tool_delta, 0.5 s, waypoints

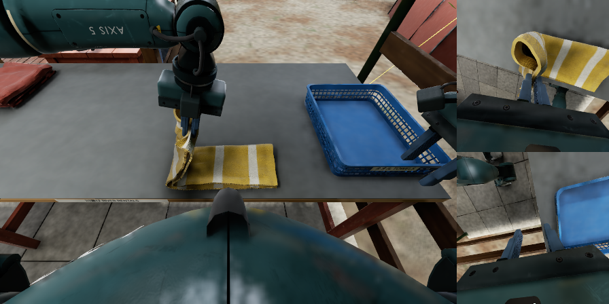R 346 282 186, 0 100 -1, -1 1 100, 45. L -85 293 288, -22 98 0, 98 22 0, 7. Base. Head 0 52. Camera 1242, 0 79 62, 100 0 0

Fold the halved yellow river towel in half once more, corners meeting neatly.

R500500500 L499548527511500500497 B500500500
